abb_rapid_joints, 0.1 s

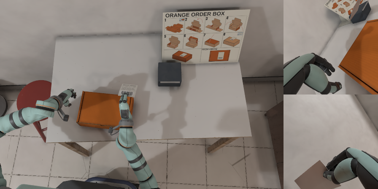R joints 22 13 -22 115 -33 -39 57, 573 -114 209, 90 3 -43, 42 12 90, 0, tips 13 33 104, 17 43 105, 4 42 105. L joints 62 55 -49 113 72 -89 78, 539 143 155, 5 -1 -100, -97 25 -5, 28, tips 13 -19 105, 18 -59 105, 3 -59 105. Torso joints 227. Base. Camera 186 -262 1326, 34 6 -94, 12 -99 -3
T_ROB_R: MoveAbsJ [21.6,13.2,-21.9,115.3,-33.4,-39.5,56.5], vmax, fine, tool0;
T_ROB_R: g_MoveTo 0.0;
T_ROB_R: Set_thumb [12.8,33.2,103.5];
T_ROB_R: Set_index [17.2,42.9,105.1];
T_ROB_R: Set_middle [4.1,41.6,104.8];
T_ROB_L: MoveAbsJ [61.7,54.8,-48.6,113.3,71.5,-88.5,78.5], vmax, fine, tool0;
T_ROB_L: g_MoveTo 27.6;
T_ROB_L: Set_thumb [12.7,-19.2,104.5];
T_ROB_L: Set_index [17.8,-59.3,105.5];
T_ROB_L: Set_middle [3.2,-59.4,105.4];
Set_torso [226.7];
Set_base [0.0,0.0,0.0];

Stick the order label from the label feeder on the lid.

T_ROB_R: MoveAbsJ [22.5,11.9,-32.3,115.1,-42.3,-48.4,66.0], vmax, fine, tool0;
T_ROB_R: g_MoveTo 0.1;
T_ROB_R: Set_thumb [13.6,38.8,101.6];
T_ROB_R: Set_index [17.0,39.2,103.7];
T_ROB_R: Set_middle [3.5,39.3,103.6];
T_ROB_L: g_MoveTo 27.9;
T_ROB_L: Set_thumb [12.7,-19.6,104.8];
T_ROB_L: Set_index [17.7,-59.5,105.5];
T_ROB_L: Set_middle [3.2,-59.3,105.7];
